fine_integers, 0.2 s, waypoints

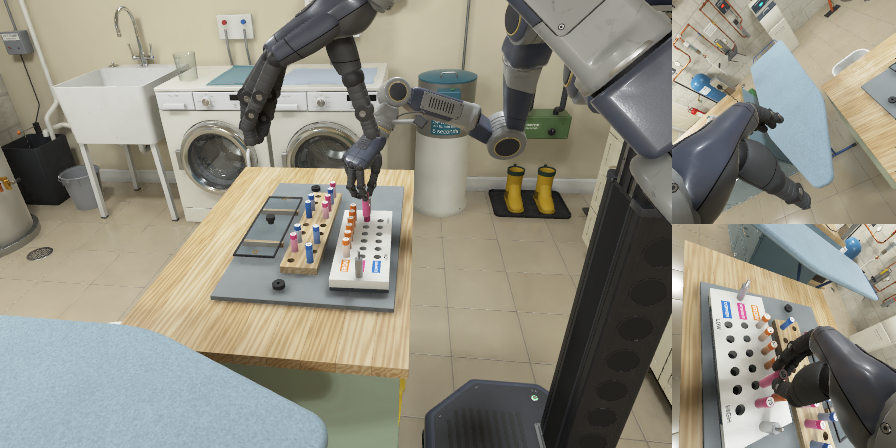R 418 -156 137, 0 0 -100, 61 79 0, 8, tips 15 36 124, 24 58 126, 6 59 125, -10 42 56, -22 42 51. L 419 361 472, 0 0 -100, -100 0 0, 96, tips 15 12 123, 21 -106 124, 4 -106 125, -13 -107 122, -28 -104 102. Base. Camera 321 816 627, 15 -85 -50, -99 -15 -5
41793,-15611,13665,10195,29699,14,764,1513,3609,12405,2441,5800,12564,645,5945,12465,-1007,4217,5606,-2198,4197,5090,41914,36148,47168,22191,-22190,-7,9600,1508,1204,12307,2107,-10568,12423,400,-10621,12530,-1251,-10690,12154,-2811,-10437,10222,0,0,0

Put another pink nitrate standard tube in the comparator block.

41768,-15608,11616,10192,29744,-57,0,1590,4736,12116,2299,5187,12374,618,5407,12224,-1018,4238,5593,-2162,4198,5076,42014,36170,47125,22199,-22196,-7,9600,1508,1204,12307,2107,-10568,12423,400,-10621,12530,-1251,-10690,12154,-2811,-10437,10222,8,6,0
